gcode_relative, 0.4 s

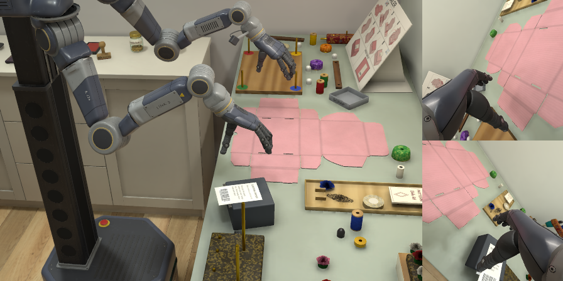R 579 -277 153, 1 -13 -99, 96 27 -3, 96, tips 15 -12 123, 21 106 124, 4 106 125, -13 107 122, -28 104 102. L 632 216 143, 9 19 -98, -91 41 0, 96, tips 15 12 123, 21 -106 124, 4 -106 125, -13 -107 122, -28 -104 102. Base. Camera 702 -1519 978, -14 83 -54, 99 14 -4

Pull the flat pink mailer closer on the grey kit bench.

T1 G91 G1 X39.5 Y78.8 Z-5.7 A-2.4 B-1.6 C5.9 S96.0
T2 G91 G1 X0.0 Y0.4 Z0.0
